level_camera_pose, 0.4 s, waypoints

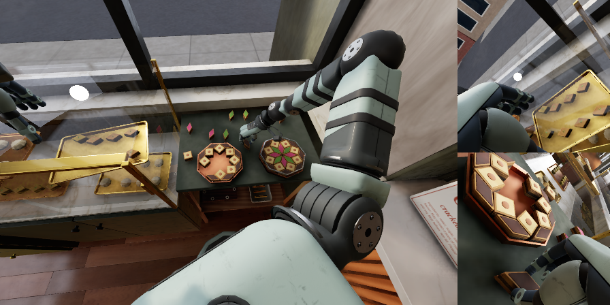R 79 596 422, 0 100 1, -100 0 -2, 11, tips 13 22 105, 13 54 106, 5 37 62, -8 34 55. L -352 223 209, 0 100 0, 50 0 -87, 81, tips 13 10 103, 18 -89 104, 3 -89 105, -11 -90 102. Base. Head -30 58. Camera 616, 0 85 53, 100 0 0
R520649355500600501400500498011t500500500i500500500m500500500r500500500 L412556302500600500550500413081t500500500i500500500m500500500r500500500 B500500500 E500500

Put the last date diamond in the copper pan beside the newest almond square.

R517641353500600501400500498000t500506499i501494499m500500496r500500497 B500499500 E500497
